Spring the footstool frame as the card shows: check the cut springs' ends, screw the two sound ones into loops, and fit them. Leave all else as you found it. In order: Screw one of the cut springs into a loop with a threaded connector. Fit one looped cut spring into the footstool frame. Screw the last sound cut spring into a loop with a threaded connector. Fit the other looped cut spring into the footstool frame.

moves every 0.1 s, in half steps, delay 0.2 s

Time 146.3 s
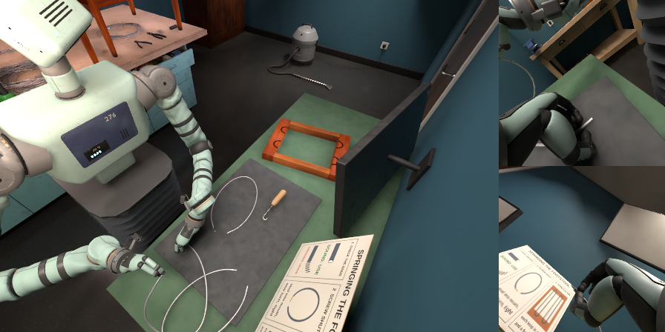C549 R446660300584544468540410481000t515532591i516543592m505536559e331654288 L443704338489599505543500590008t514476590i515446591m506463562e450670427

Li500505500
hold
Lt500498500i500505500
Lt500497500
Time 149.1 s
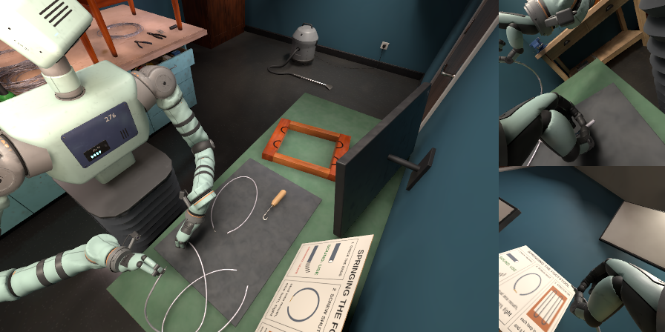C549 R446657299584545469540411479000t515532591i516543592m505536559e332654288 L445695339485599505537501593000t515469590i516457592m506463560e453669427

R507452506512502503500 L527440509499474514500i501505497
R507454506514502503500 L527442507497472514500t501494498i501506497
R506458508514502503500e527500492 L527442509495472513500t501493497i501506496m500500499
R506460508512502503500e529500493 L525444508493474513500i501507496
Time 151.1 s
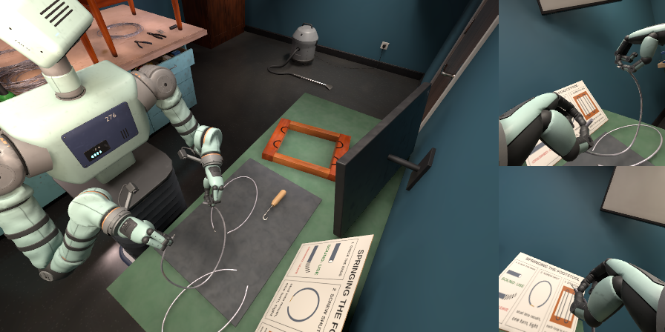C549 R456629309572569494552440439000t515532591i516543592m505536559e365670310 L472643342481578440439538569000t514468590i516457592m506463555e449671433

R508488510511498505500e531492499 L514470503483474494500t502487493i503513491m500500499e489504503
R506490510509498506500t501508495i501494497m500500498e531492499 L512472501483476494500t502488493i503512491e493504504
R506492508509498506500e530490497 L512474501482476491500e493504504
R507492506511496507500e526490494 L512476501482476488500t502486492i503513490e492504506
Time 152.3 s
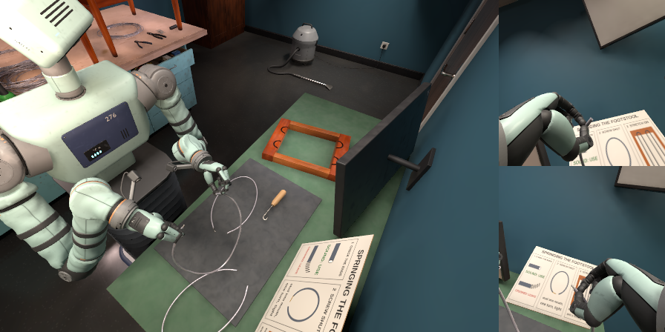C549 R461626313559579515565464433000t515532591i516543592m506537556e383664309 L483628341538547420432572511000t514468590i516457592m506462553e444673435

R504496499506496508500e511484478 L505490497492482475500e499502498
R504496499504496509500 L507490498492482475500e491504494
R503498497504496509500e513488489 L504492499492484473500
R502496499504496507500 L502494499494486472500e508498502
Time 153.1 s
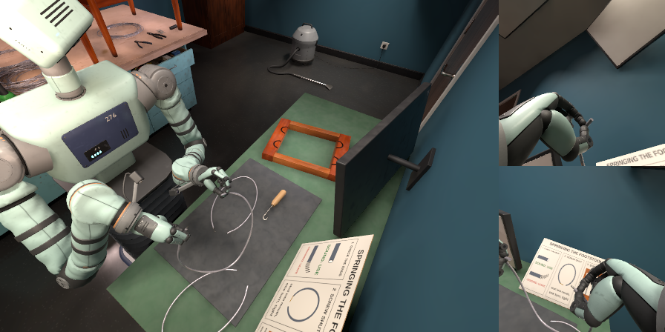C549 R464626312548585524573477436000t515532590i516543592m506537554e389658303 L487625340570517430465593488000t514468590i516457593m506462553e443673434

R503498497502496507500 L502498499497492470500
R502496499502496507500 L500496498498492473500
R502496500501498504500 L500496500498496483500t502490495i502511492
R498496501500500502500 L500496502499498494500t502493496i502508494
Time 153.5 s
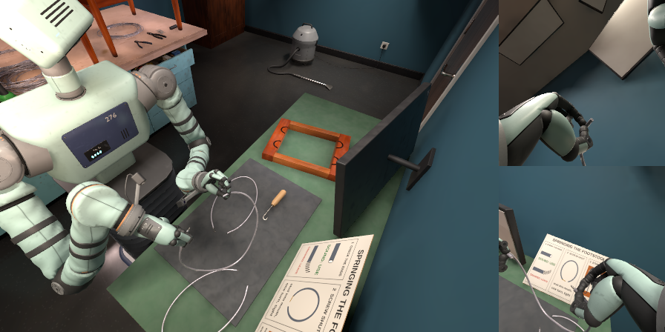C549 R465626311542587527576483438000t515532590i516543592m506537554e390655299 L488624339576499436488598484000t514468590i516456593m506462553e447671435

Lt501496498i501505496m500500502
R498496501
Lt501497499i501504498m500501504
Lt501496499
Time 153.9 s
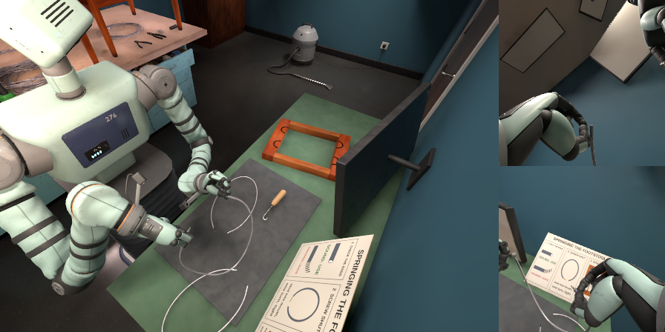C549 R465626311540587527577484438000t515532590i516543592m506537554e391654298 L488624339577495437493598484000t514466589i516458591m506462554e449671435

R498498501 Lt501495498i501505497
hold
R498498501 Lt501494497i501506496
Lt501493497
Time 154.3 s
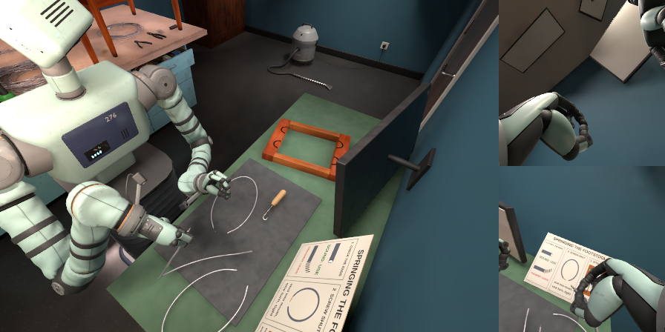C549 R465626311540587527577484438000t515532590i516543592m506537554e391654298 L488624339577495437493598484000t514466590i517458592m506463557e449671435

Lt501498499i500503498m500500498
Lt501499500i501501499
Lm500500499
hold
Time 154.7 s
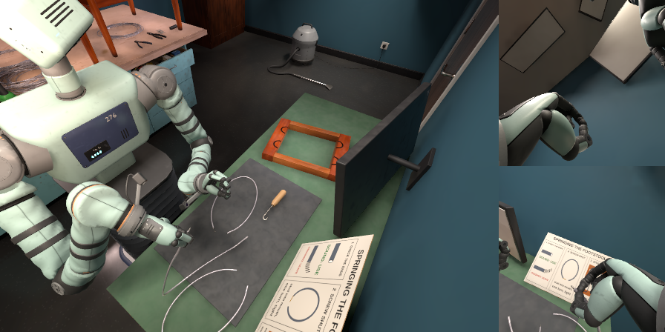C549 R465627311540587527577484438000t515532590i516543592m506537554e391654298 L488624339577495437493598484000t514466590i516458592m506463556e449671435

Lm499500501
hold
Lm500500501
hold
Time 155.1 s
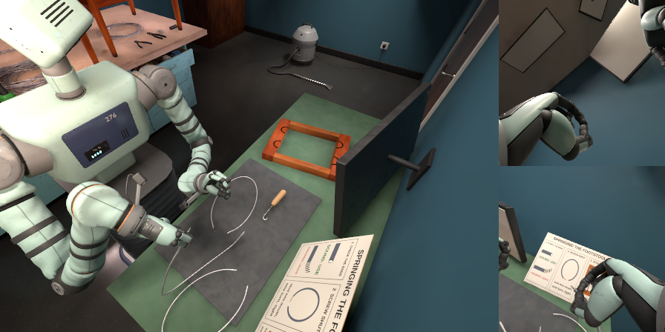C549 R465627311540587527577484438000t515532590i516543592m506537554e391654298 L488624339577495437493598484000t514467590i517458592m505463556e449671435

hold
Rt502512493i502489492m500501499
hold
hold
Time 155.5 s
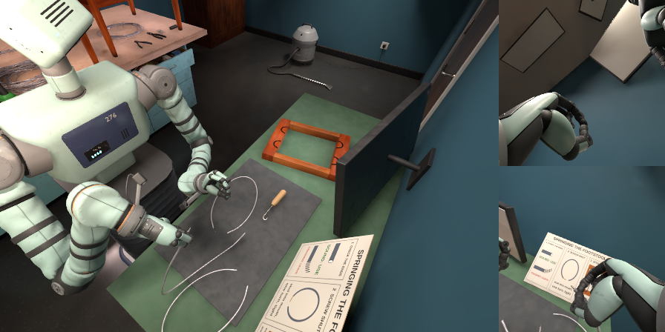C549 R465627311540587527577484438000t515532590i516543592m506537554e391654298 L488624339577495437493598484000t514467590i517458592m506463557e449671435

hold
hold
hold
hold
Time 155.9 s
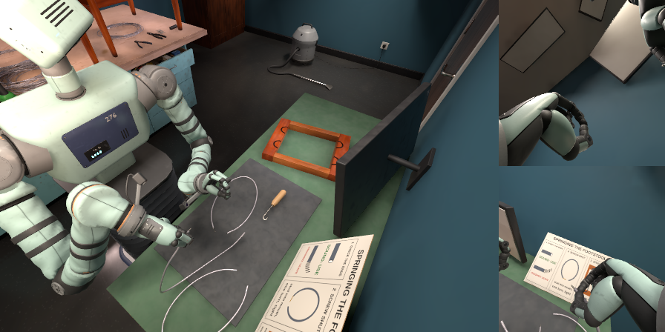C549 R465627311540587527577484438000t515532590i516543592m506538553e391654298 L488624339577495437493598484000t514467590i517458592m506463557e449671435

hold
R492472500499496498500 L500500510511506507500t500499499
R484448498497492495500 L502504519523512514500t500502499i500499499m500500501
R484440500496490493500 L501504523527516517500t500507500i499493500m500500504
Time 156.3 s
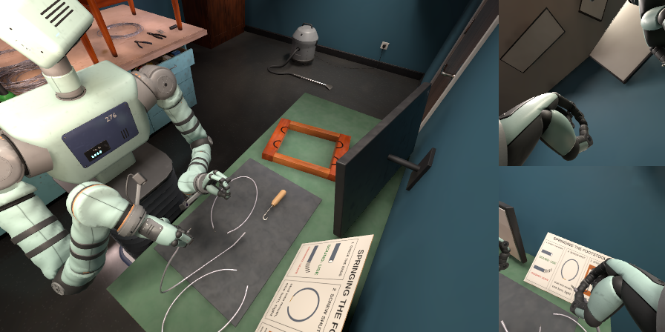C549 R465626311540587527577484438000t515532590i516543592m506538553e391654298 L488624339577497436492599485000t514467590i517458592m506463557e449671435

R485442503496490493500 L499502522527516517500t500510502i499488501m500500505e515490541
R485446503496490493500 L497502520527514517500t500508501i498488501e526484537
R487448503494488490500 L498502516527514517500i498493500
R487450503494486490500 L499504514527514517500
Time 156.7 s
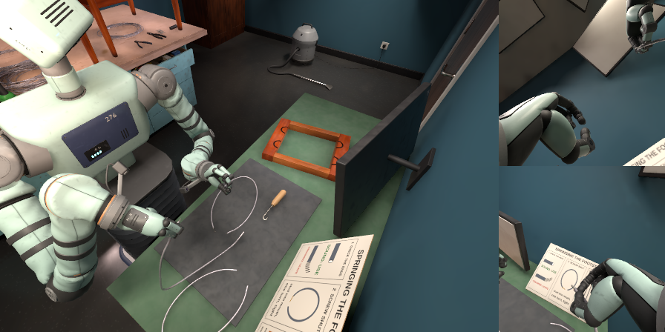C549 R462613311543586528580478445000t515532590i516543592m506538553e395647293 L488626344568520429479597507005t514474591i516449592m506464561e451670444

R489452503494486490500e512480493 L498506516528516519500
R490456506494484490500e515486499 L496506516528516519500
R490458508495484488500e513488499 L496504516527514517500
R490460508495484488500e513490499 L497506514529514517500
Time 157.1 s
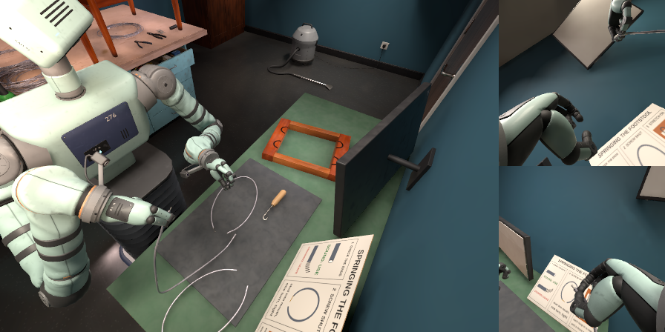C549 R459603312547584529584469455000t515532590i516543592m506538553e397642290 L488629347555544429468590530010t514476590i514445592m506463562e459664452

R490460508493482488500e514490503 L495506511528516519500
R492462508493482488500 L495506511528516519500
R494464509493484488500 L495508511529516517500
R493466511493484486500 L496508509527514517500
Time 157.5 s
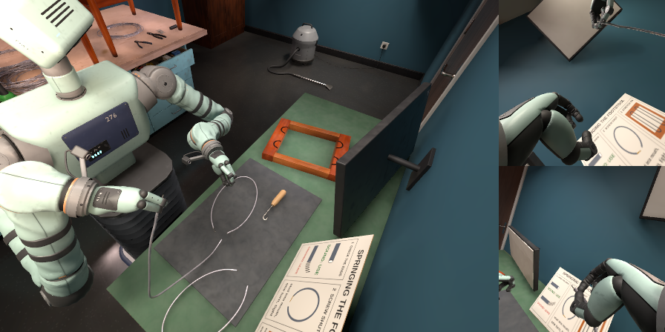C549 R458594313550581531586459468000t515532590i516543592m506538553e400639289 L487632350540565435461576552010t514477590i514445592m506463562e471654457

R493468511493482486500 L494508509527514517500
R494470509493482488500e519498517 L494510509527516517500
R495472511493482488500 L494510509527520517500
R495472513493480486500 L492510508523524514500
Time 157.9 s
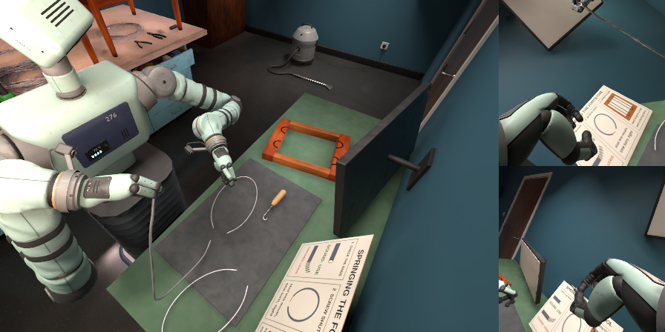C549 R457587316554578533584449482000t515532590i516543592m506538553e403637290 L486635353524581447460558571010t514477590i514445592m506463562e481641460

R495472511491480486500 L492510508518528511500
R497476514491480486500e508498508 L492512508517530508500
R497476514493482486500e502498499 L490512506518530509500
R497478512493482486500e505498503 L489512503518530509500
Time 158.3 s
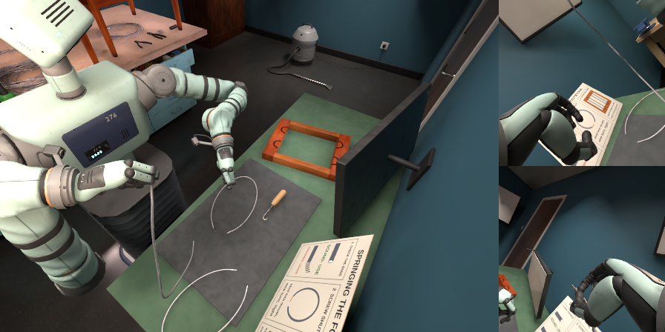C549 R457582318556574537580440498000t515532590i516543592m506538553e406636294 L484638355507591458470542586010t514477590i514445592m506463562e487628463

R498480510493482486500 L489514503517530508500
R497480512493482488500e505498505 L488514505516530510500
R497482512493482488500e497496495 L488516505516530510500
R497484512495482488500e502498500 L485516503517532508500
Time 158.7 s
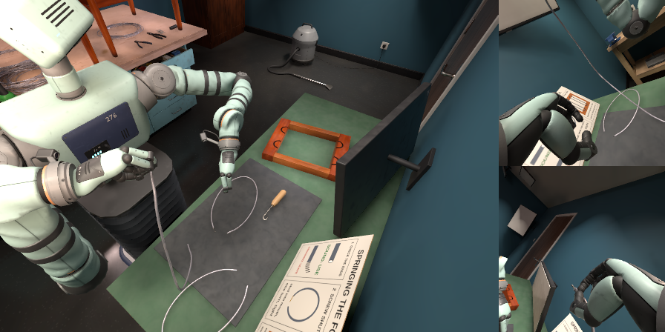C549 R457577321558570541573432513000t515532590i516543592m506538553e408635294 L482642356493595471489528595010t514477590i514445592m506463562e490618464

R497484512495484488500e508500508 L485514501518532509500
R500484510495486488500e504498501 L486514499518530509500
R500488510495486488500e498498493 L484516498517530508500
R498490508494486490500e500498498 L484518500517530508500
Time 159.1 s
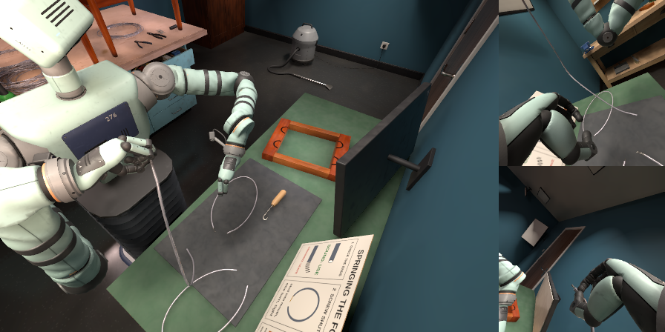C549 R458574324559567546563427526000t515532590i516543592m506538553e408633294 L479647357480597489514514598010t514477590i514445592m506463562e494615457

R496490507496488491500 L484518500517530508500
R496490507496490491500 L482516498517530508500
R499492506496490493500 L482516498517528506500
L488508497510516502500
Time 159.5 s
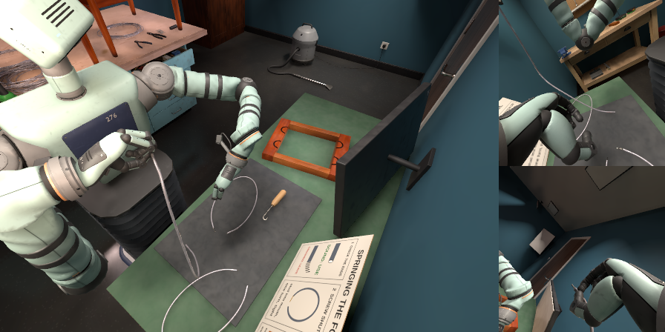C549 R458572326559565549556424534000t516532590i516543592m506538553e409633294 L476651358473596504533505594010t514477590i514445592m506463562e495616451

Rt501511494i503488491
L498498501500500500500
hold
hold
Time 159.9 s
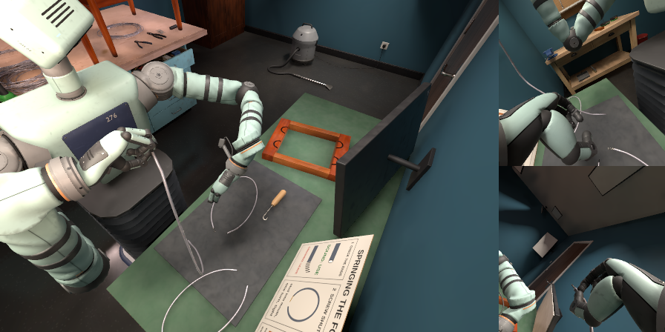C549 R458572326559564550553423537000t515532590i516543592m506538553e409633295 L474653357472595513543500590010t514477590i514445592m506463562e496617444

hold
R496498499 L496498499
L497498497
hold
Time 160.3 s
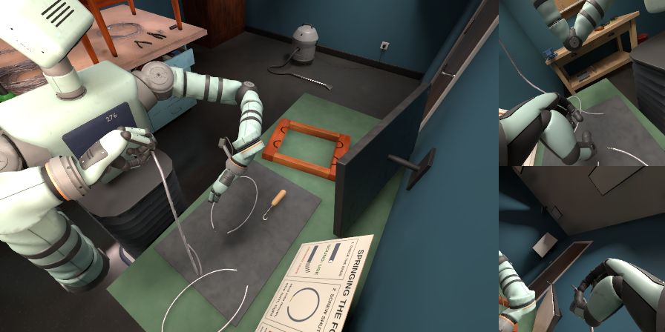C549 R458572326559564550553423537000t515532590i516543592m506538553e409633295 L474653357472595513543500590010t514477590i514445592m506463562e496617444

hold
hold
R513522507500502498500e488526507
R526548512503504495500e475550517
R524558512504506493500e465560518
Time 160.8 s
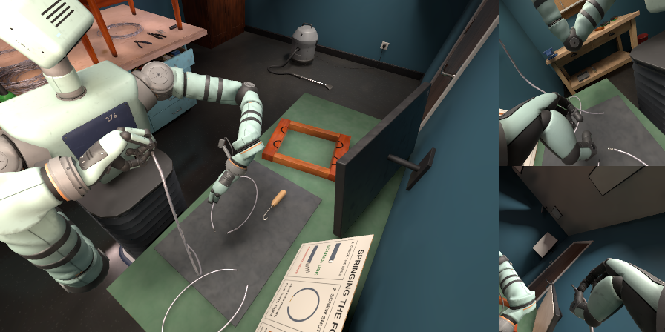C549 R458572326559564550553423537000t515532590i516543592m506538553e409633295 L474653357472595513543500590010t514477590i514445592m506463562e496617444

R517564508504508493500e455562516
R512566503504510493500e447562514 L496498501
R511566497504510493500e441558513 L494500499
R507564487504512493500e438552512 L491506494
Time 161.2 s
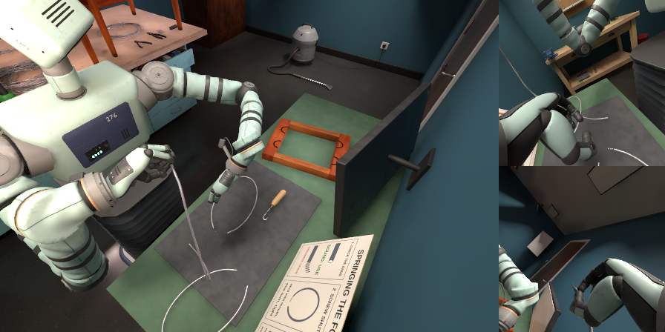C549 R464587329565559548551420531000t516532590i516543592m506538553e398649299 L474653357472595513543500590010t514477590i514445592m506463562e496617444

R503564478504514493500e436548511 L486514490
R500564473504516493500e436546517 L482520488
R497560470504518493500e436542519 L481522485
R493558469502520492500e439540532 L481522485
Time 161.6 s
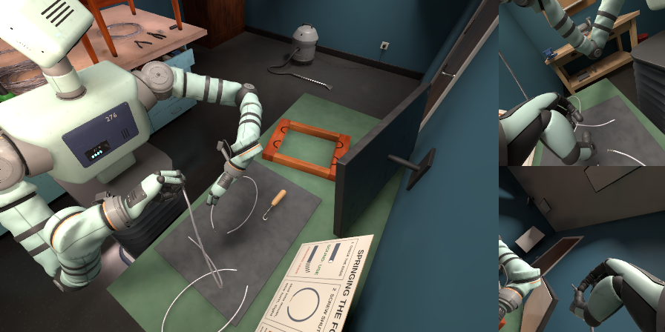C549 R466600326572555544549416525000t516532590i516543592m506538553e387658301 L473656356472595513543500590010t514477590i514445592m506463562e496619443

R489560469502520492500e437538538 L479526485
R483558469502522490500e431536539 L475528484500500500500
R480558471503526488500e427532540 L474530481
R478556472503530486500e423526539 L476530480
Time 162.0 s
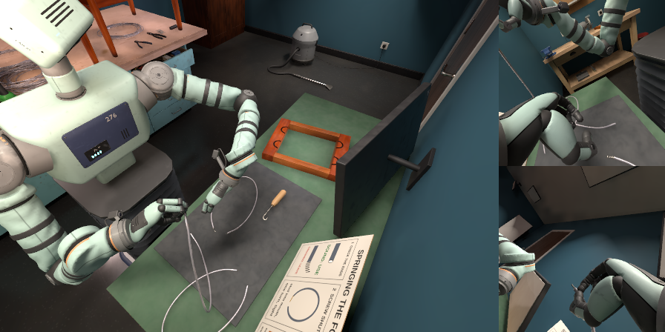C549 R466614318581549534547413515000t516532590i516543592m506538553e373667308 L469662352472595513543500590010t514477590i514445592m506463562e495623439

R476552473501530486500e423518537 L476528480
R476550473499530485500e434514544 L476528482
R476550473501530486500 L477530484
R476552473500532490500 L476530482
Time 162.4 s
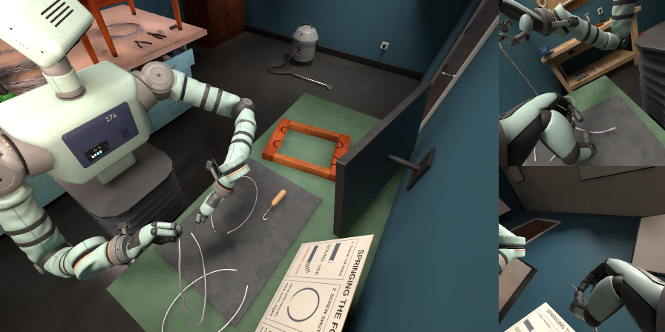C549 R461627311590540516540408504000t516532590i516543592m506538553e356673316 L463669348472595513543500590010t514477590i514445592m506463562e493628434

R478554474498532491500 L474532479
R477556478499528496500 L474534479
R474558481501528502500 L472532479
R471558485502526507500 L474532481
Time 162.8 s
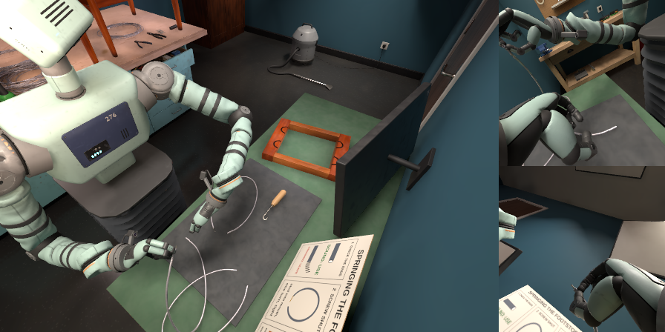C549 R456639304595532493531405496000t516532590i516543592m506538553e343674325 L458676343472595513543500590010t514477590i514445592m506463562e491633430

R467556492502524509500 L477528484
R466556496505522514500 L481524485
R467552498506518518500 L482520488
R479530501505510512500 L489510493
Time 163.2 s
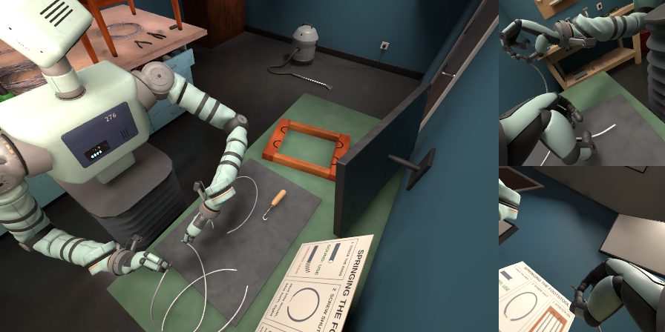C549 R449654300589537473534407487000t516532590i516543592m506538553e334674339 L452685338472595513543500590010t514477590i514445592m506463562e487640424

R493508502
hold
hold
hold
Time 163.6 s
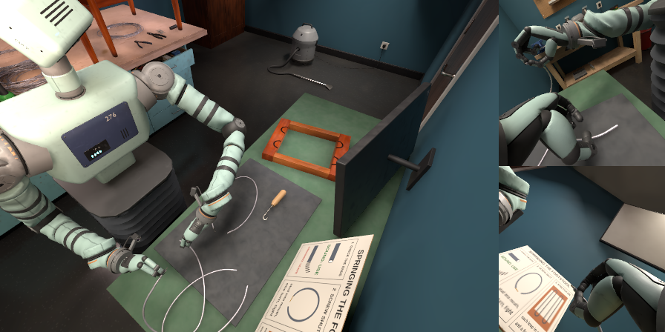C549 R445660299584544469540410481000t516532590i516543592m506538553e333673346 L451687337472595513543500590010t514477590i514445592m506463562e486641423

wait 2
R500496502 L499496504
hold
R500496502
hold
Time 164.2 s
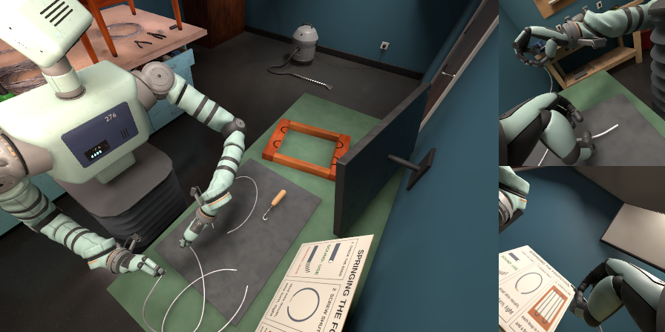C549 R445660299584544469540410481000t516532590i516543592m506538553e334673347 L451687337472595513543500590010t514477590i514445592m506463562e486641423

hold
L487516503501502502500
L473534508501504502500
Rt500511495i503487490 L469540509501506502500
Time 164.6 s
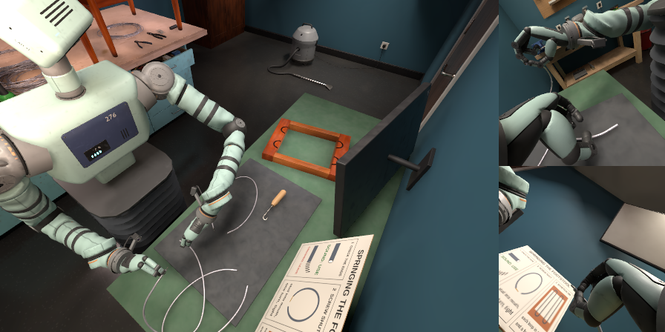C549 R446660300584544469540410481000t516532590i516543592m506538553e334673347 L451687337472595513543500590010t514477590i514445592m506463562e486641423

L469540509503506505500
L471538509503506505500
L476534506501504502500
L485524504
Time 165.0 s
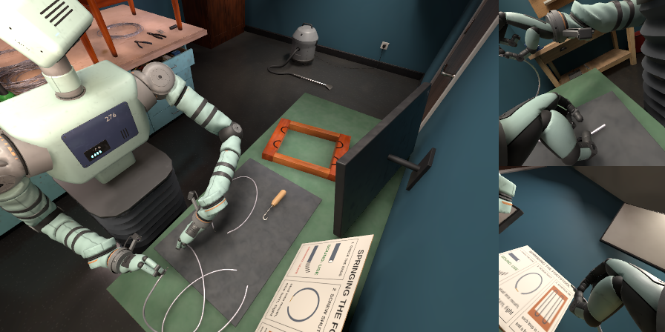C549 R446660300584544469540410481000t516532590i516543592m506538553e334673347 L444696339469594516546500589010t514477590i514445592m506463562e482646422

L493514502500502500500
L498512501
L498510501
L500504502
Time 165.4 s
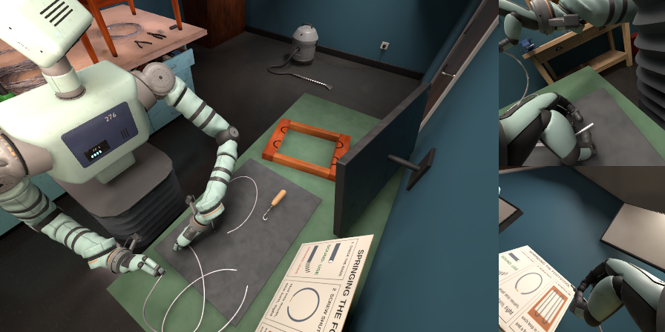C549 R446660299584544469540410481000t516532590i516543592m506538553e334673347 L441702340469593518549500587010t514477590i514445592m506463562e479649422

L500500502t500499500
hold
Li500501500
Lt500498500i500503500
Lt500496500i500505500
hold
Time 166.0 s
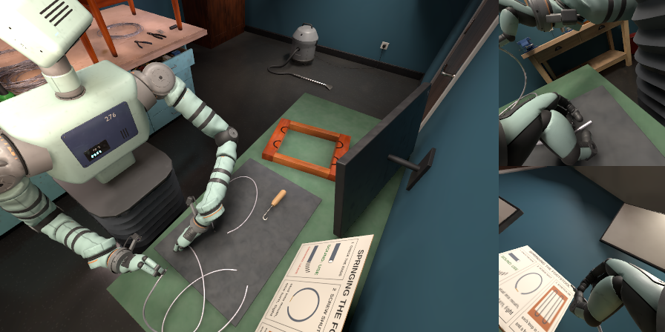C549 R446660300584544469540410481000t516532590i516543592m506538553e334673347 L441704340469593518549500587009t515476590i515445591m506463562e478650422

Li501504501
Li501504501
Lt500498500i501504500
Li500505500
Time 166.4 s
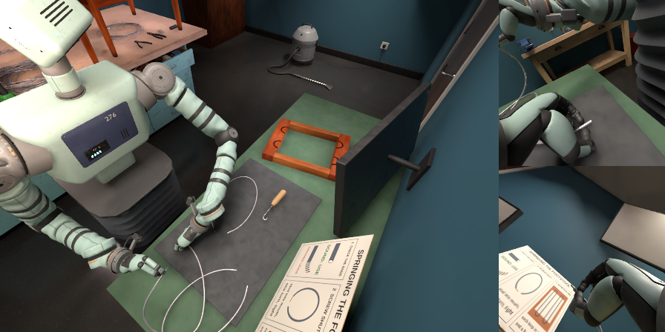C549 R446660300584544469540410481000t516532590i516543592m506538553e334673347 L441704340469593518549500587004t515473590i515450591m506463562e478650422

Lt500497500i500505500
Lt500497501i500504500
Lt499496501i500503500
Lt500499500i500500501
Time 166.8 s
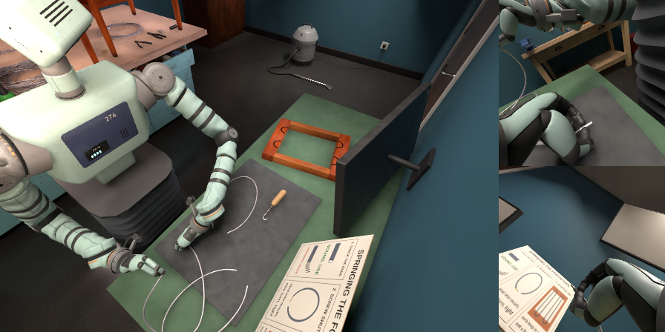C549 R446660299584544469540410481000t516532590i516543592m506538553e334673347 L441704340469593518549500587000t515470590i516456592m506463562e478650422

Lt500497498i501503498
Lt500497498i501505497m500500499
Lt500496498m500500498
hold
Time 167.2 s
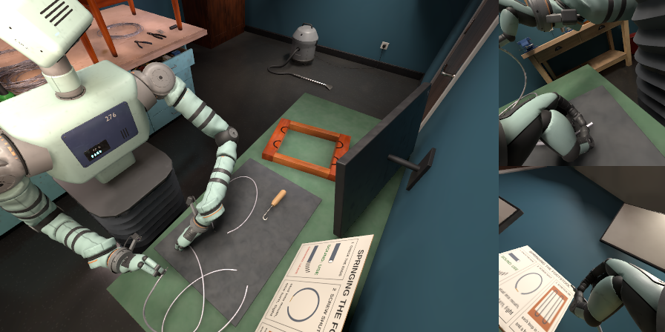C549 R446660300584544469540410481000t516532590i516543592m506538553e334673347 L441704340469593518549500587000t515469590i516456592m506463562e478650422

Lt500495498i501505497m500500498
hold
Lt500493497i501506496
hold
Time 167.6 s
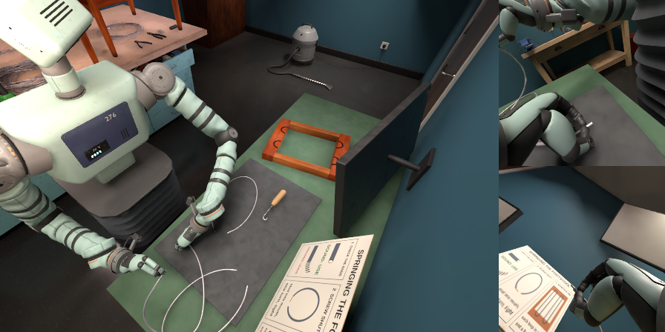C549 R446660300584544469540410481000t516532590i516543592m506538553e334673347 L441704340469593518549500587000t515469590i516457591m506463560e478650422

Lt501492497i502508496m500500499
hold
L498496501t501491496i502509495
L498490501
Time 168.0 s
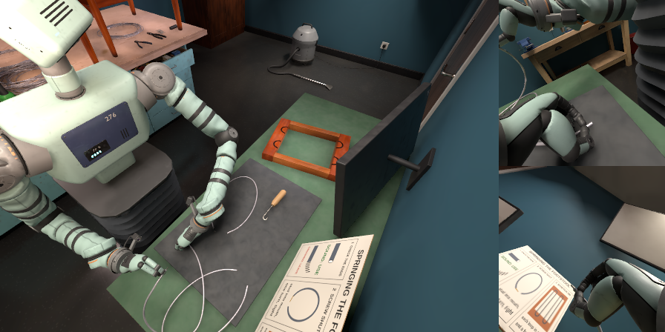C549 R446660300584544469540410481000t516532590i516543592m506538553e334673347 L441704340469593518549500587000t515469590i516457592m506463559e478650422

L500486500t501489494i502510493m500500499
L500482500t501488493i502511492m500500498
L500480502m500500497
Ri503487489 L498480501t501488493
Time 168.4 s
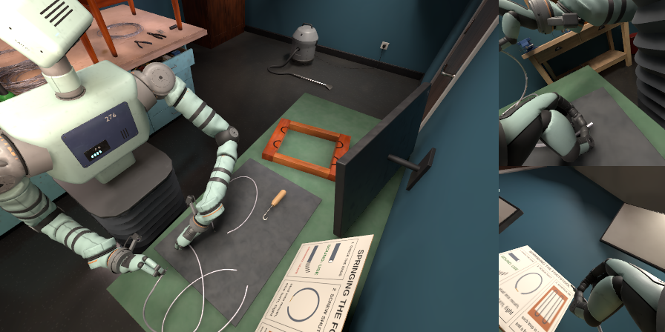C549 R446660299584544469540410481000t516532590i516543592m506538553e334673347 L441702340469593518549500587000t515469591i516458592m506463558e479649422

L498480501m500500497
L498482501
L498482500
L500488500m500499499
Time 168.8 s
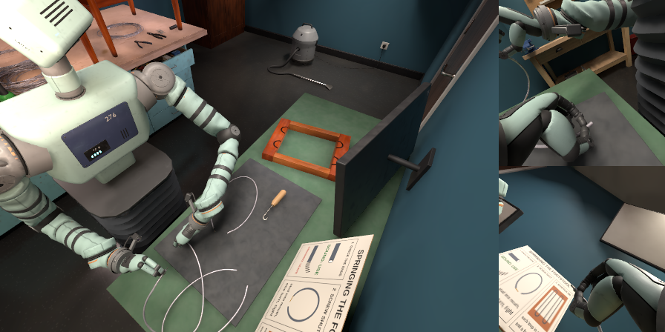C549 R446660299584544469540410481000t516532590i516543592m506538553e334673347 L441698340469593518549500587000t515469591i517458591m506463555e481647422

hold
hold
hold
hold
hold
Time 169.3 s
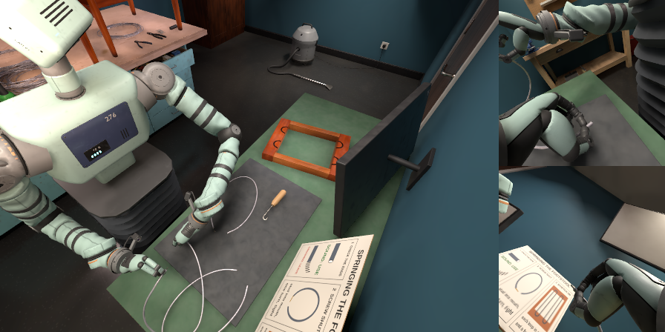C549 R446660299584544469540410481000t516532590i516543592m506538553e334673347 L441696340469593518549500587000t515469591i517458591m506462553e481646422

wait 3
Re495500488
Re492500482
Re492500482
hold
Rt499510495i503486488e495500486
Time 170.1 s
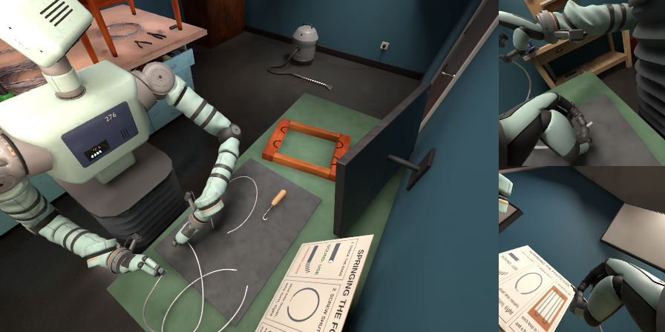C549 R446660299584544469540410481000t516532590i516543592m506538553e333673345 L441696340469593518549500587000t515469591i517458591m506462553e481646422

hold
Re497500489 Lt502487492m500500499
hold
Re497500489
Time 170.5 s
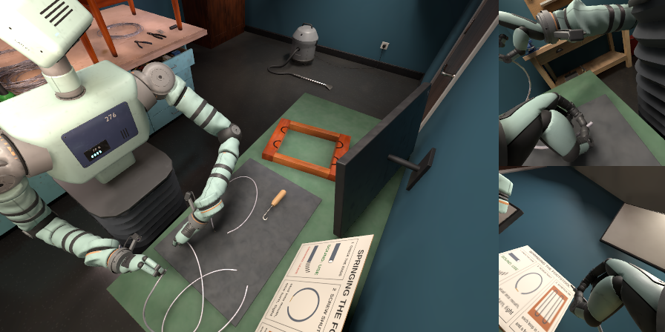C549 R446660300584544469540410481000t515532590i516543592m506538553e332673342 L441696340469593518549500587000t515469591i517458591m506462553e481646422

Re496500485
Re495500486
Re496498485
Re495498480
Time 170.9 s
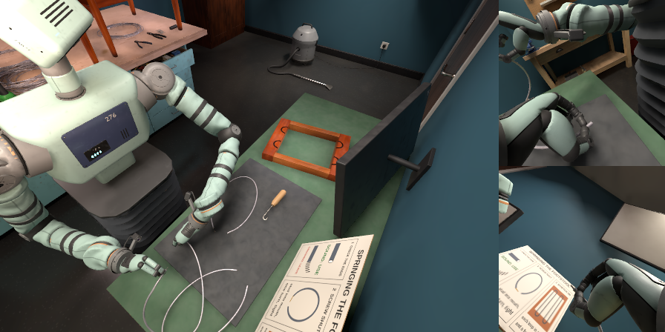C549 R446660300584544469540410481000t515532590i516543592m506538553e331673340 L441696340469593518549500587000t515469591i517458591m506462552e481646422

Re492498473 L500496502500498500500
R499478504505500495500 L508478500497492503500
R502452507513500489500e502498467 L517454498497482505500
R504442509515500487500 L523446497494476507500
